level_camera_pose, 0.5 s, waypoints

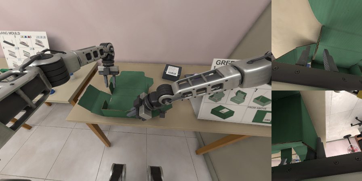R -30 404 233, -67 74 5, -6 0 -100, 3. L -158 387 422, -1 92 -38, 100 -2 -6, 36. Base. Head 3 46. Camera 451, 0 72 70, 100 0 0
R493601308433574505494500400003 L461597355499592462600498494036 B500500500 E500500

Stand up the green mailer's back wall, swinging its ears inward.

R492601308433574504494500400000 L461598355499593462600498494036
